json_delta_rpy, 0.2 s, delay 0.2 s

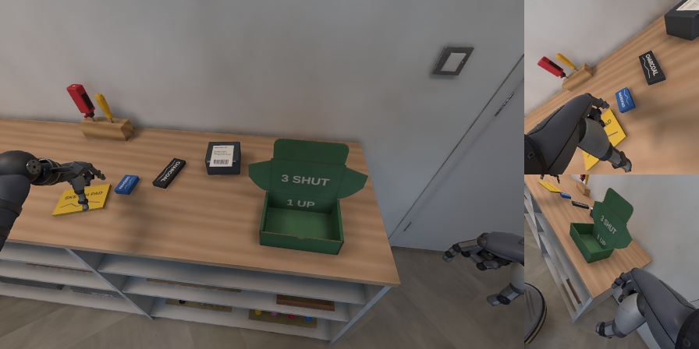R 378 -339 172, -10 14 -98, 82 58 0, 48, tips 15 4 124, 15 89 126, 6 44 74, -10 40 66, -22 39 60. L 496 595 88, 0 -1 -100, -97 -24 0, 71, tips 15 12 123, 15 -106 124, 7 -43 74, -10 -40 66, -21 -39 60. Base. Camera 130 15 621, 70 13 -71, 18 -98 0

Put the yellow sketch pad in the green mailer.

{"right": {"grip": 0.49}, "left": {"position": {"x": 8.4, "y": 41.7, "z": -5.5}, "rotation": {"roll": 0.2, "pitch": 0.3, "yaw": 3.9}}}
